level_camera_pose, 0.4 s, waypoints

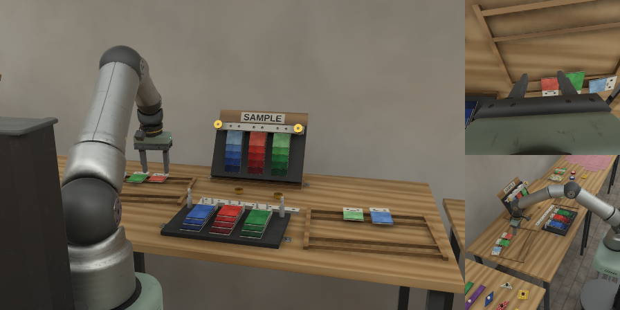R -249 464 1432, 2 99 10, -99 0 15, 60. Base. Camera 533, 0 28 96, 100 1 0
R438616608502599510401500515060 B500500500

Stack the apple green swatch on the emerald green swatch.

R418622628502599514401500512060
